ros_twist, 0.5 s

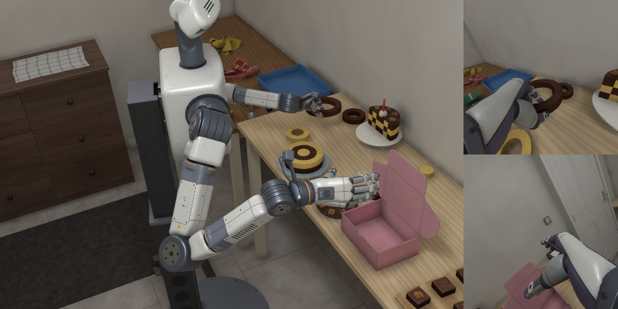R 413 -391 413, 70 66 -28, 71 -67 20, 96, tips 15 -12 123, 21 106 124, 4 106 125, -13 107 122, -28 104 102. L 547 389 114, 57 4 -82, -32 -91 -26, 8, tips 15 -32 124, 15 -65 125, 7 -45 63, -10 -42 56, -22 -41 51. Base. Camera 37 -1410 1271, 6 81 -59, 99 -13 -9

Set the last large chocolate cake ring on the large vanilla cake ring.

right_twist: {linear: {x: 0.000, y: 0.000, z: 0.000}, angular: {x: 0.00, y: 0.00, z: 0.00}}
right_gripper: {position: 0.096}
right_thumb: {thumb_x: 0.000, thumb_y: 0.000, thumb_z: 0.000}
right_index: {index_x: 0.000, index_y: 0.000, index_z: 0.000}
right_middle: {middle_x: 0.000, middle_y: 0.000, middle_z: 0.000}
right_ring: {ring_x: 0.000, ring_y: 0.000, ring_z: 0.000}
right_little: {little_x: 0.000, little_y: 0.000, little_z: 0.000}
left_twist: {linear: {x: -0.119, y: -0.187, z: 0.004}, angular: {x: 0.00, y: 0.00, z: -0.09}}
left_gripper: {position: 0.000}
left_thumb: {thumb_x: 0.000, thumb_y: 0.000, thumb_z: 0.000}
left_index: {index_x: 0.000, index_y: 0.000, index_z: 0.000}
left_middle: {middle_x: 0.000, middle_y: 0.000, middle_z: 0.000}
left_ring: {ring_x: 0.000, ring_y: 0.000, ring_z: 0.000}
left_little: {little_x: 0.000, little_y: 0.000, little_z: 0.000}
cmd_vel: {linear: {x: 0.000, y: 0.000}, angular: {z: 0.000}}
